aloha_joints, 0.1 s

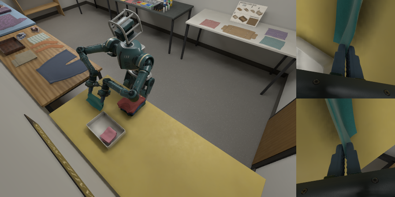R joints 85 45 -104 121 44 -73 -3, 477 -159 69, 55 -1 -84, 84 -1 55, 6. L joints 73 22 -90 110 40 -88 -1, 472 27 69, 54 0 -84, -84 -1 -54, 5. Torso joints 366. Base. Camera 790 895 1125, -46 -41 -78, -65 76 -2
[1.273, 0.384, -1.578, 1.924, 0.699, -1.539, -0.010, 0.04, 1.488, 0.793, -1.822, 2.108, 0.763, -1.266, -0.044, 0.05, 0.366, 0.000, 0.000, 0.000]

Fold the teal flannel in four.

[1.245, 0.387, -1.603, 1.974, 0.656, -1.562, 0.038, 0.00, 1.456, 0.808, -1.843, 2.166, 0.693, -1.288, 0.010, 0.06, 0.367, 0.000, 0.000, 0.000]
